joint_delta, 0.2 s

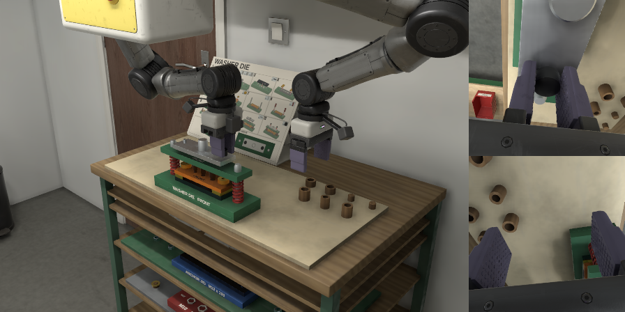R joints 62 63 -119 131 40 -62 -6, 253 -284 180, 0 0 -100, -100 0 0, 80. L joints 28 6 -92 113 28 -104 9, 175 -76 172, 0 0 -100, 100 0 0, 23. Torso joints 591. Base. Camera -620 -875 635, 66 64 -39, 69 -73 -1

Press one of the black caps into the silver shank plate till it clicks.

L499501499494499506498490 B500500500
